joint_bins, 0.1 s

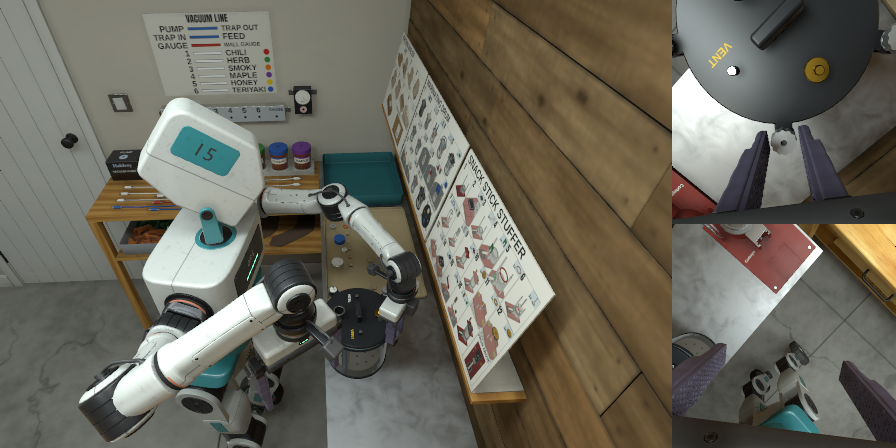R joints 162 50 -126 88 -49 115 -101, 359 -338 1294, 0 0 -100, -72 -70 0, 128. L joints 106 -7 -101 48 -70 91 30, 535 -49 1053, 0 0 -100, 41 91 0, 33. Torso joints 394. Base. Camera 481 -702 1997, -11 75 -66, 99 15 -1

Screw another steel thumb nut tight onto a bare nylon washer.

128 128 128 128 128 128 128 255 128 128 128 128 128 128 128 1 128 128 128 128
